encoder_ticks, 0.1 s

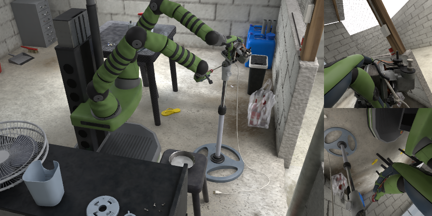R joints -25 37 -8 99 -131 -52 -53, 611 118 856, 40 88 -25, -71 13 -69, 9, tips 7 34 146, 22 48 141, 6 68 143. L joints -34 35 -21 89 -81 68 112, 744 260 939, 29 38 -88, -45 -75 -47, 83, tips 15 8 144, 23 -95 143, 6 -86 143. Torso joints 248. Camera 787 -1491 1712, -23 79 -56, 96 26 -3
1766,2464,1957,3174,558,1452,1448,9,7,34,146,22,48,141,6,68,143,1662,2443,1812,3055,1129,2821,3326,83,15,8,144,23,-95,143,6,-86,143,248

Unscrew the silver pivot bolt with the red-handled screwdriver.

1766,2463,1957,3176,558,1452,1448,0,10,59,142,22,49,141,5,42,131,1661,2441,1813,3052,1131,2824,3321,68,17,-25,146,22,-81,145,6,-67,137,248
